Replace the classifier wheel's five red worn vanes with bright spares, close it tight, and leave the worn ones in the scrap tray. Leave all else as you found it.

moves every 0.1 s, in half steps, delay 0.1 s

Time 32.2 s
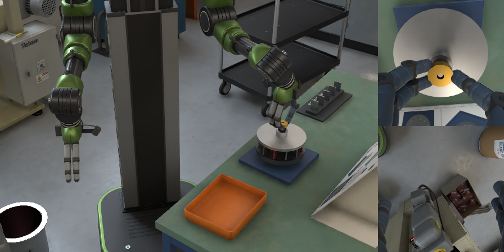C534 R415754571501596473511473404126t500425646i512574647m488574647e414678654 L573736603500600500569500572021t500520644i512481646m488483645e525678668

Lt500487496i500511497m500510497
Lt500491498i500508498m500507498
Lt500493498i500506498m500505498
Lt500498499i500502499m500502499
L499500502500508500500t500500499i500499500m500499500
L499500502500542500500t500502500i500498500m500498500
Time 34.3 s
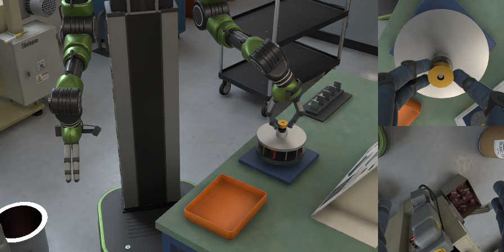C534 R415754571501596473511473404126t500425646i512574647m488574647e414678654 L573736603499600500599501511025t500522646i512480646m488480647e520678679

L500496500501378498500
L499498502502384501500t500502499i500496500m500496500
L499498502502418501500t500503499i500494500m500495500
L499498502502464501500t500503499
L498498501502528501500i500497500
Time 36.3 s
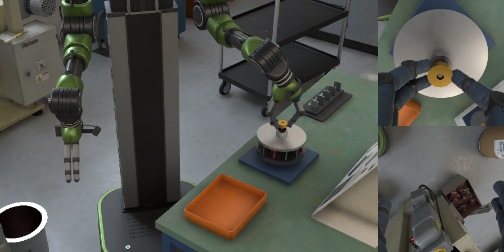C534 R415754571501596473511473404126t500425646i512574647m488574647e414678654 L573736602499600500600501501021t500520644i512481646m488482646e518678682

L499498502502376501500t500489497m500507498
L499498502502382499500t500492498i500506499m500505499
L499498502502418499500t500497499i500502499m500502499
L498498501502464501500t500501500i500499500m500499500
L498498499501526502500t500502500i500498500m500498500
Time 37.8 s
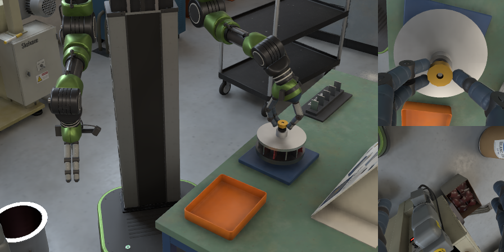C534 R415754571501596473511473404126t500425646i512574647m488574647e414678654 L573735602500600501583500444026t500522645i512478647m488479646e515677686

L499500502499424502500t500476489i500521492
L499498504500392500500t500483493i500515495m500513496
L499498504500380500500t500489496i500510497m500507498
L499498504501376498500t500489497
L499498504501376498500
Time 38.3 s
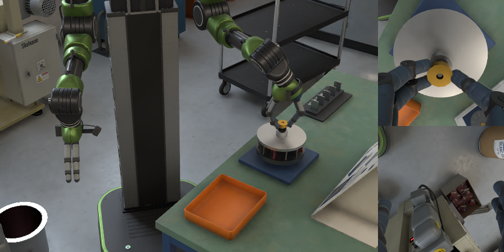C534 R415754571501596473511473404126t500425646i512574647m488574647e414678654 L573736602499600500600501501021t500520644i512480646m488482645e518678682

L497498503501376498500
L498498501500382500500t500491497i500507498m500506498
L498498501502416501500t500497499i500502500m500502500
L499498502502462501500t500501500i500499500m500499500
L498498501502526501500t500502500i500498500m500498500
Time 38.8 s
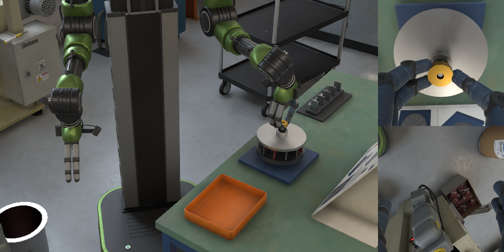C534 R415754571501596473511473404126t500425646i512574647m488574647e414678654 L573735603500600499570500572023t500521645i512480646m488482646e524678669

L499500502500576500500t500502500i500497500m500497500
L498500501500608500500
L499498502500618500500
L499498502500622500500
L500498500498622499500t500500499
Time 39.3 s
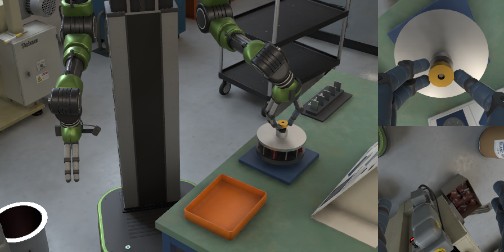C534 R415754571501596473511473404126t500425646i512574647m488574647e414678654 L573735602499600501599501510029t500524645i512477646m488479646e520678679

L500500500498622499500
L500498500497616497500t500498501i500503500m500501501
L502498501497580497500t500498500m500501500
L501498502497534497500t500487496i500510497m500510497
L501498504498472499500t500475489i500520493m500520493
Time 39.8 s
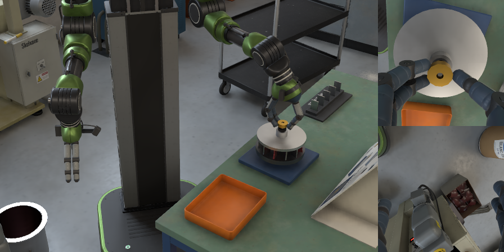C534 R415754571501596473511473404126t500425646i512574647m488574647e414678654 L573735602500600501583500444026t500523645i512479646m488480646e515677686

L499498504500424500500t500479492i500517494m500517494
L499498504500392500500
L499498504500380500500t500486496i500511497m500510497
L499498504498376499500t500487496i500510497m500509497
L499498504500376500500t500486495i500511497m500510497
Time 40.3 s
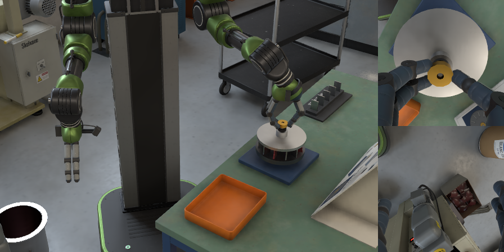C534 R415754571501596473511473404126t500425646i512574647m488574647e414678654 L573736602499600500600501501022t500521644i512481646m488483646e518678682

L499498504502378501500t500485494i500512496
L499498504502384501500t500487496i500509497m500508497
L497498503502418499500i500510497m500509497
Lt500490497i500508498m500507498
L498498501502486501500t500492498i500506498m500505498
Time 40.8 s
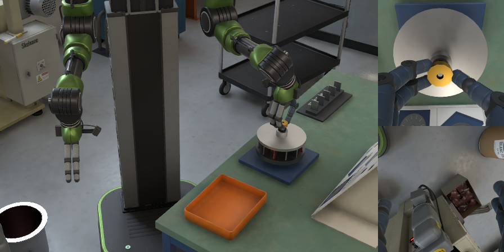C534 R415754571501596473511473404126t500425646i512574647m488574647e414678654 L573735603501600500569500573022t500521644i512481646m488482646e524678669

Lt500491497i500507498m500506498
Lt500490497m500507498
Lt500492497i500506498m500506498
Lt500497499i500502499m500502499
L498498501500510500500t500501500i500499500m500499500
L498498501500544500500t500502500i500498500m500498500
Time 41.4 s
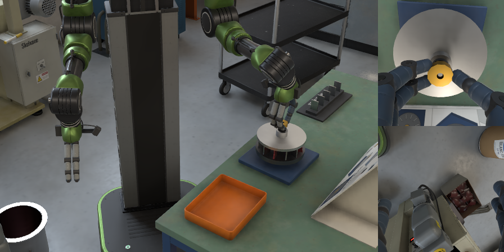C534 R415754571501596473511473404126t500425646i512574647m488574647e414678654 L573735603500600500566500575023t500522644i512480646m488482646e525678668

L498500501498582499500t500503500i500497500m500497500
L499500502498608499500
L499498502498618499500
L500498500500622500500i500498500m500497500
L500498500498624499500m500497500
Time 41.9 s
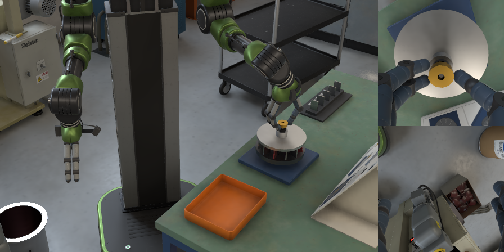C534 R415754571501596473511473404126t500425646i512574647m488574647e414678654 L573736602499600500596500528030t500525644i512477646m488479646e521678676

L502498501498624499500t500500501
L502498501497616497500t500498501i500503501m500503501
L502496501497580497500t500497501
L502496501497534497500t500498500i500501500m500501500
L501498502498472499500t500491498i500506498m500506498
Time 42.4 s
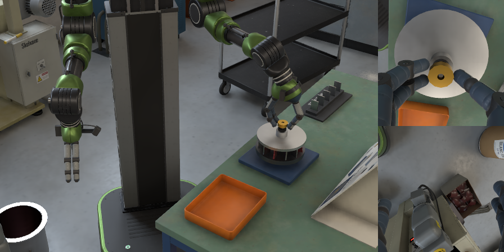C534 R415754571501596473511473404126t500425646i512574647m488574647e414678654 L573736602500600501584501446029t500524645i512478647m488478647e515677686

L499500502500424500500t500485495i500512496m500511496
L499500502500392500500t500484494i500513496m500512496
L499498502498380499500i500510497
L499498502499376498500t500487496i500508498m500509498
L499498502501376498500t500488496
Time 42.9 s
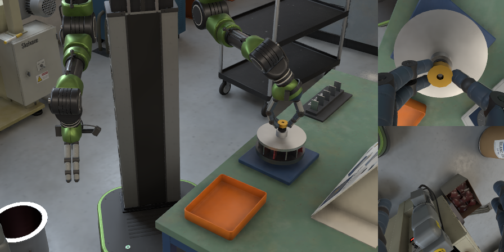C534 R415754571501596473511473404126t500425646i512574647m488574647e414678654 L573736602499600500600501492022t500520645i512482646m488481646e518678682

L498498501502376501500t500489496i500507498m500508498
L499498502502384501500t500492497i500505498m500506498
L499498502502418501500t500497499i500502499m500502499
L499498502502464501500t500501500i500499500m500499500
L498498499500526500500t500502500i500498500m500498500
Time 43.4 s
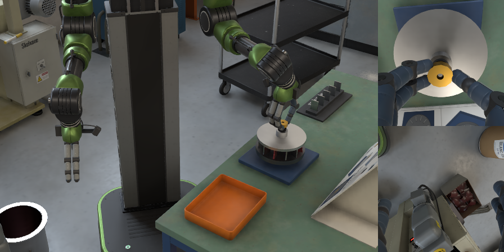C534 R415754571501596473511473404126t500425646i512574647m488574647e414678654 L573735603500600500572500570023t500521645i512481646m488481646e524678669

L500498500500576500500t500503500i500497500m500497500
L499498502500606500500i500497500m500497500
L499498502500618500500
L499500502500622500500i500498500
L499500502498622499500t500501500i500498500m500498500
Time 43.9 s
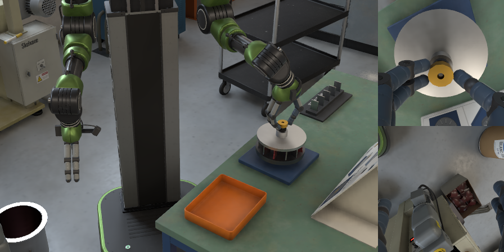C534 R415754571501596473511473404126t500425646i512574647m488574647e414678654 L573735602499600500596501528030t500525645i512478646m488477646e521678676

L499498502498622499500
L500498500497616497500t500497501i500503501m500503501
L502498501497582497500
L502498501497536497500m500504500
L499498502498472499500t500493498i500506499m500506499
